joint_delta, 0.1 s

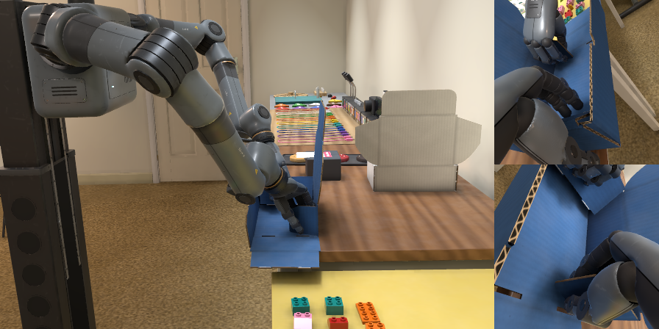R joints 69 51 -115 93 -20 -15 79, 550 -80 800, 37 -12 -92, 36 93 2, 0, tips 15 36 123, 24 50 122, 6 51 123, -13 53 119. L joints 71 66 -118 107 5 -1 61, 476 120 825, 7 -1 -100, -39 92 -4, 57, tips 17 -10 124, 27 -83 125, 6 -84 125, -17 -91 121. Torso joints 708. Base. Camera 511 -1220 1247, -7 97 -25, 100 6 -4

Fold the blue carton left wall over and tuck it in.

R479486507469494516499500t504515496i500495499m500498499r500501500 L497489507460472549454493t500494499i500503499m500502499r500501500 T499 B500500500
